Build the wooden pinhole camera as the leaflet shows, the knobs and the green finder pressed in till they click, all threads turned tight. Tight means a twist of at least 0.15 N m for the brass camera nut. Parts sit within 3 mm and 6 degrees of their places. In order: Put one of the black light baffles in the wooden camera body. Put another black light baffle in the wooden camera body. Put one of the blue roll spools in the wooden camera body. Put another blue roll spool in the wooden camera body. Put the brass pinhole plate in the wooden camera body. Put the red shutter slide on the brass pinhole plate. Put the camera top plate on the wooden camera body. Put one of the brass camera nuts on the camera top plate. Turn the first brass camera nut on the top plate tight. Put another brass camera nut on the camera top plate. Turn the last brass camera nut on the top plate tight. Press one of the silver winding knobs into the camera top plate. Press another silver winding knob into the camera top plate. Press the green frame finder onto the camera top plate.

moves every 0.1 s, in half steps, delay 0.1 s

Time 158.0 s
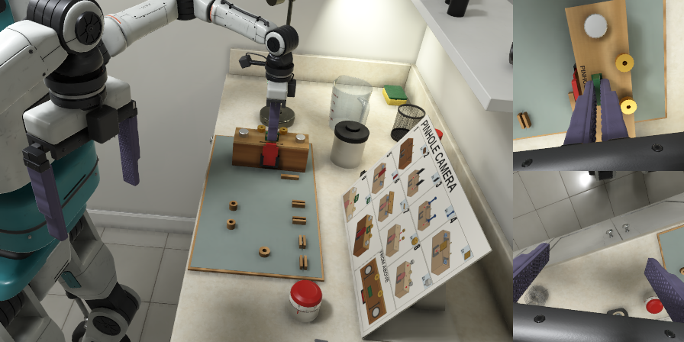C537 R452615377500600500550500587128e414574318 L523672515501600500506500600007e461600558

L500536500
L500524500
L500512500
L500504500
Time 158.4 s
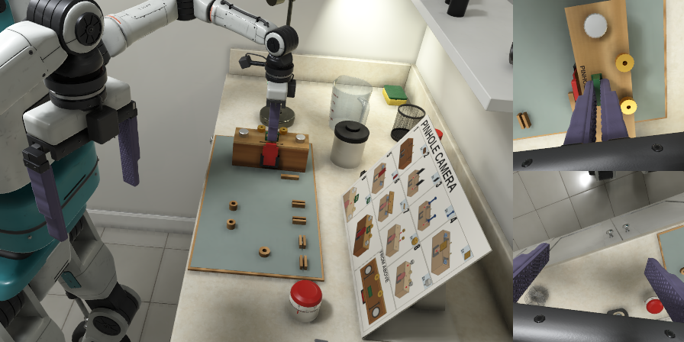C537 R452616377500600500550500587128e414574318 L523672515501600500506500600007e461600558

L500496500
L500490500
L500486500
hold
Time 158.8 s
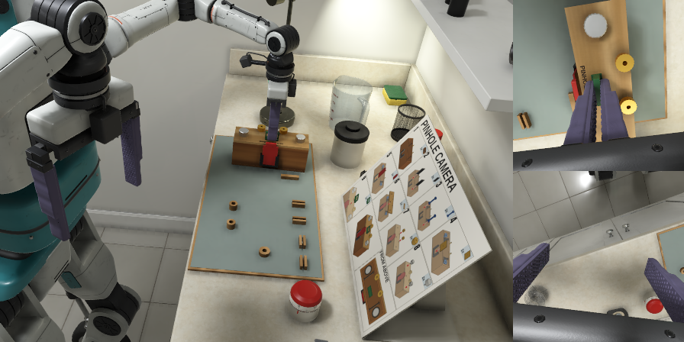C537 R453615377500600500550500587128e414574318 L523671515500600500506500600007e461600558

L501492498
hold
hold
L500502500
L500508500
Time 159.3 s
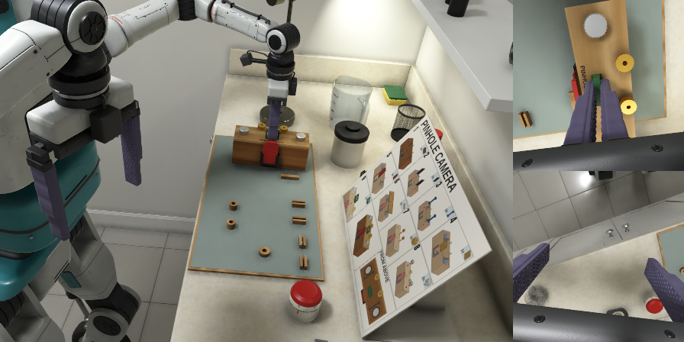C537 R453615377500600500550500587128e414574318 L523671515500600500506500600007e461600558

L498508499
L498502499500500500511
L498502499
hold
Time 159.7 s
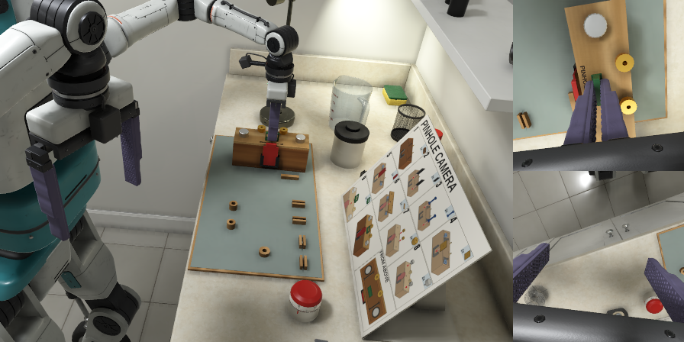C537 R453615377500600500550500587128e414574318 L523672515501600500506500600007e461600558

hold
hold
hold
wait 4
L499474502
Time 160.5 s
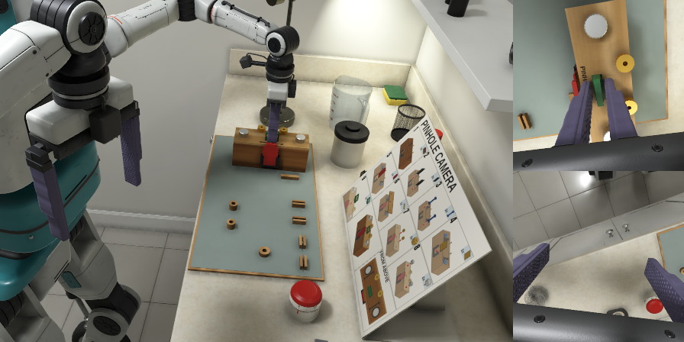C537 R453615377500600500550500587128e414574318 L523672515500600500506500600018e461600558

L497446501
L489420502
L472410506500500500540
L448416512500500500540
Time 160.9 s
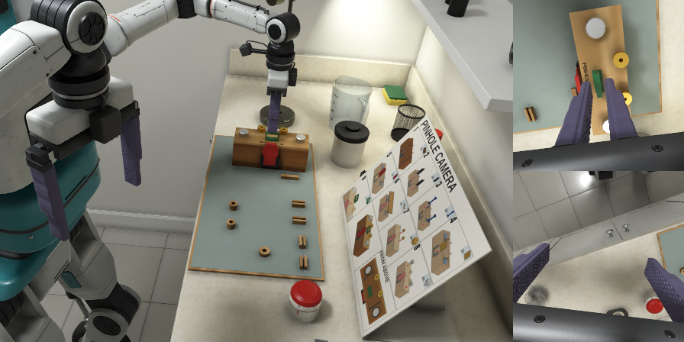C537 R453615377500600500550500587128e414574318 L522662515501600500506500600018e460598559

L429434517499500502540e457498528
L433454517501500503540e460500525
L450470513501500503540
L474486505499500502532
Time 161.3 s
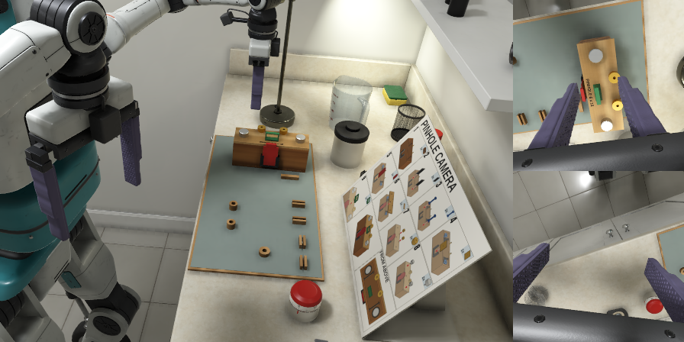C537 R453615377500600500550500587128e414574318 L508646519501600500506500600058e450598565

hold
L500500500
hold
hold
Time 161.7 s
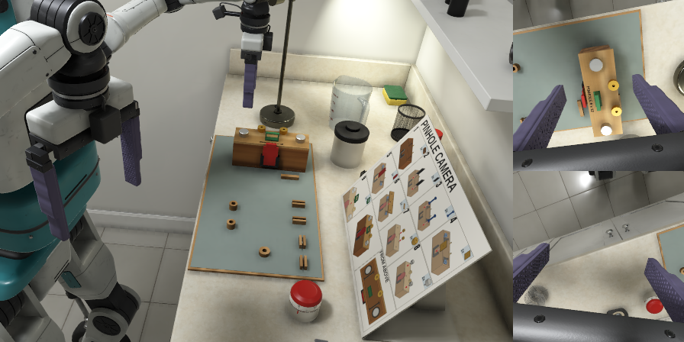C537 R453615377500600500550500587128e414574318 L506645519500600499506500600090e449598565

hold
hold
hold
hold
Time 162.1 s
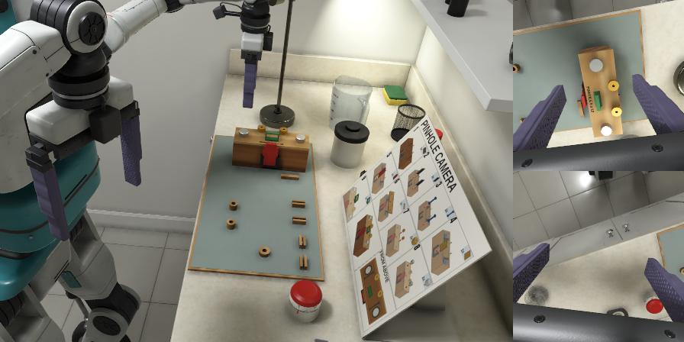C537 R453615377500600500550500587128e414574318 L506645519500600500506500600090e450598565

hold
hold
hold
hold
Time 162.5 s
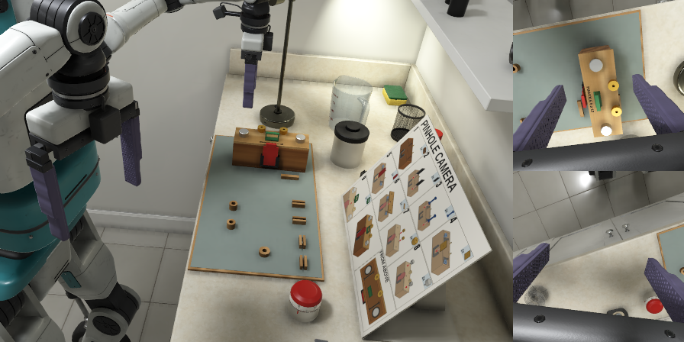C537 R453615377500600500550500587128e414574318 L506645519500600500506500600090e450598565

done
